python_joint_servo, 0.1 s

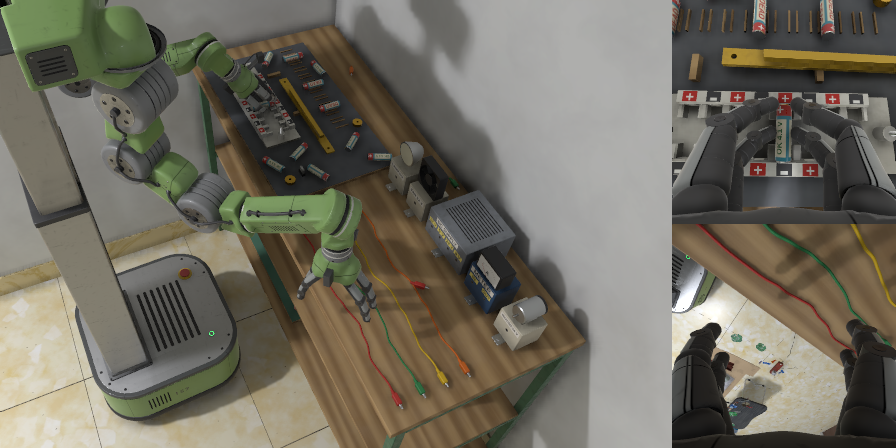R joints 52 -12 63 69 112 152 114, 331 -540 92, 1 -11 -99, 63 -77 9, 126, tips 18 -74 147, 18 74 147, -18 74 147, -18 -74 147. L joints -14 -61 78 83 150 76 -97, 468 138 52, 60 0 -80, -1 -100 -1, 11, tips 18 14 147, 18 -13 146, -18 -15 147, -18 15 147. Torso joints 730. Base. Camera -49 -1109 1206, 33 52 -78, 88 -47 6
right.servo_j([0.899, -0.215, 1.091, 1.212, 1.963, 2.649, 1.987])
right.gripper.move(0.126)
right.move_thumb(0.018, -0.074, 0.147)
right.move_index(0.018, 0.074, 0.147)
right.move_middle(-0.018, 0.074, 0.147)
right.move_ring(-0.018, -0.074, 0.147)
left.servo_j([-0.240, -1.067, 1.363, 1.451, 2.617, 1.319, -1.694])
left.gripper.move(0.011)
left.move_thumb(0.018, 0.014, 0.147)
left.move_index(0.018, -0.013, 0.146)
left.move_middle(-0.018, -0.015, 0.147)
left.move_ring(-0.018, 0.015, 0.147)
torso.move(0.730)
base.move(0.000, 0.000, 0.000)

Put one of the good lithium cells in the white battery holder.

left.servo_j([-0.238, -1.055, 1.351, 1.440, 2.623, 1.305, -1.690])
left.move_thumb(0.018, 0.013, 0.146)
left.move_index(0.018, -0.014, 0.146)
left.move_middle(-0.018, -0.003, 0.143)
left.move_ring(-0.018, 0.003, 0.143)
